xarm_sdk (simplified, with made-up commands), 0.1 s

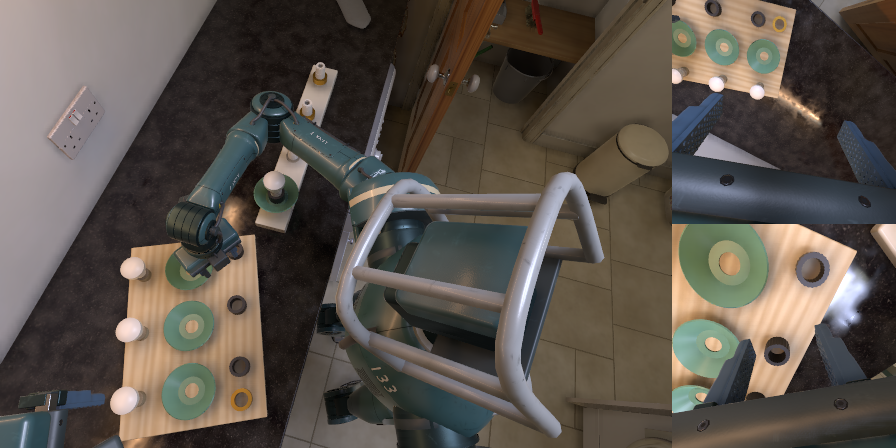R 392 -204 131, 1 0 -100, -82 -57 -1, 58. L 447 102 476, 0 0 -100, 0 100 0, 110. Base. Camera 227 49 903, -11 -38 -92, -99 12 7
right.set_servo_cartesian([391.8, -203.7, 131.2, -179.7, -0.2, -55.2])
right.set_gripper_position(447)
left.set_servo_cartesian([446.8, 101.8, 475.8, -180.0, 0.1, -180.0])
left.set_gripper_position(850)
base.move(0.0, 0.0, 0.0)

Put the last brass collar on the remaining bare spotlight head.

right.set_servo_cartesian([397.1, -138.4, 118.2, -179.2, -0.2, -51.2])
left.set_servo_cartesian([446.7, 101.8, 475.8, -179.9, 0.1, -180.0])
base.move(-0.2, 0.1, 0.0)
